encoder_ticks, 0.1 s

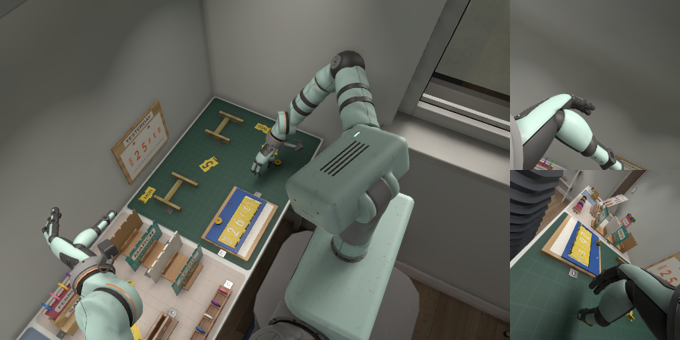R joints 80 82 -130 103 1 21 52, 364 -350 61, 1 0 -100, 43 90 1, 35, tips 12 15 105, 20 63 105, 6 63 105. L joints 60 97 -21 128 -120 51 -67, 452 202 587, 44 -85 -28, -89 -45 -1, 81, tips 13 10 103, 18 -89 104, 3 -89 105. Torso joints 320. Base. Camera 38 335 1196, 26 -49 -83, -88 -47 0
2964,2983,574,3217,2054,2283,2634,35,12,15,105,20,63,105,6,63,105,2735,3149,1807,3508,678,2627,1283,81,13,10,103,18,-89,104,3,-89,105,320,0,0,2048

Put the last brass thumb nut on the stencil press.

2926,2986,595,3091,1868,2516,2541,35,12,16,105,20,62,106,6,63,105,2741,3152,1802,3508,680,2625,1284,81,13,10,103,18,-89,104,3,-89,105,320,0,0,2048
